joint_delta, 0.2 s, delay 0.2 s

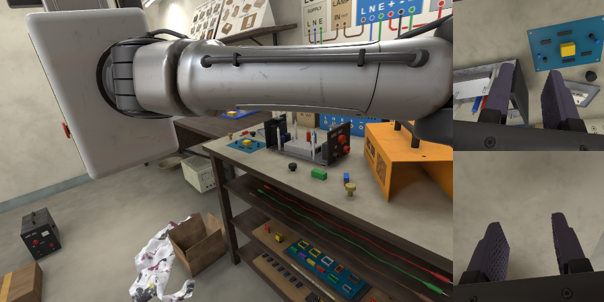R joints 78 70 -96 65 94 -72 -106, 502 -633 73, 0 0 -100, -98 -19 0, 46. L joints 79 39 -76 118 86 -100 58, 446 140 210, 0 0 -100, 34 94 0, 32. Torso joints 319. Base. Camera -73 -613 395, 47 80 -37, 82 -55 -16

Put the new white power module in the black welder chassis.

R530542523733443451747485 L457489496305428544656518 B500500500
